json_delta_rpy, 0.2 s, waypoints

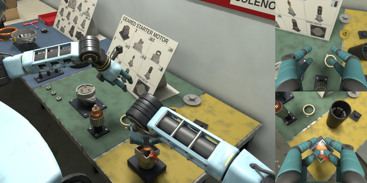R 448 -44 982, 43 26 -87, 59 -81 5, 17, tips 19 -17 131, 19 16 131, -19 14 132, -19 -9 131. L 603 178 1010, 57 -6 -82, -10 -99 1, 47, tips 19 32 131, 19 -32 131, -19 -31 131, -19 32 131. Base. Camera 3 -335 1533, 66 48 -58, 59 -81 0

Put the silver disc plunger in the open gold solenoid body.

{"right": {"position": {"x": 0.2, "y": -0.3, "z": -12.5}, "index": {"index_x": 0.0, "index_y": -0.2, "index_z": 0.6}, "middle": {"middle_x": 0.0, "middle_y": -10.9, "middle_z": -3.9}, "ring": {"ring_x": 0.0, "ring_y": 12.2, "ring_z": -5.3}}, "left": {"position": {"x": 0.1, "y": -0.1, "z": 0.0}, "grip": 0.43, "thumb": {"thumb_x": 0.0, "thumb_y": 0.2, "thumb_z": 0.0}, "index": {"index_x": 0.0, "index_y": -0.3, "index_z": 0.0}, "middle": {"middle_x": 0.0, "middle_y": 0.1, "middle_z": 0.1}, "ring": {"ring_x": 0.0, "ring_y": -0.1, "ring_z": -0.1}}, "base": {"forward": 0.0, "left": 0.1, "turn_left": 0.0}}
